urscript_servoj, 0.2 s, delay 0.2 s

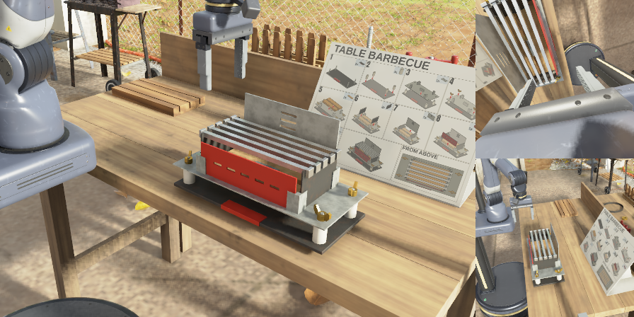R joints 64 24 82 0 75 26, 249 -392 293, 0 0 -100, -100 0 0, 85. Torso joints 533. Base. Camera -437 -985 582, 69 56 -45, 64 -77 2
servoj([1.1211, 0.4105, 1.4240, -0.0023, 1.3057, 0.4540])
rq_move(59)
set_torso([0.533])
set_base([0.000, 0.000, 0.0000])

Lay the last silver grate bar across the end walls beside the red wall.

halt
